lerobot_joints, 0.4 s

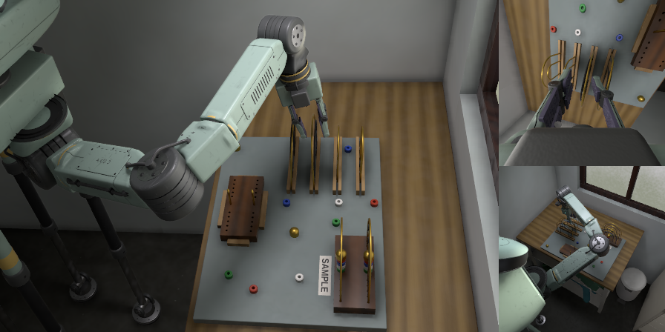R joints 16 107 -78 100 -82 93 -32, 665 310 183, 20 7 -98, -87 -45 -21, 34. Torso joints 553. Base. Camera 1046 -574 1126, -36 57 -74, 90 43 -10
{"j1.pos": 15.9, "j2.pos": 107.4, "j3.pos": -78.2, "j4.pos": 99.5, "j5.pos": -81.8, "j6.pos": 93.2, "j7.pos": -31.8, "grip.pos": 29, "t1.pos": 553.4, "forward.pos": 0.0, "left.pos": 0.0, "turn_left.pos": 0.0}

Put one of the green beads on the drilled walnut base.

{"j1.pos": 21.1, "j2.pos": 101.8, "j3.pos": -80.3, "j4.pos": 91.3, "j5.pos": -81.8, "j6.pos": 96.1, "j7.pos": -70.8, "grip.pos": 28, "t1.pos": 553.4, "forward.pos": 0.0, "left.pos": 0.0, "turn_left.pos": 0.0}
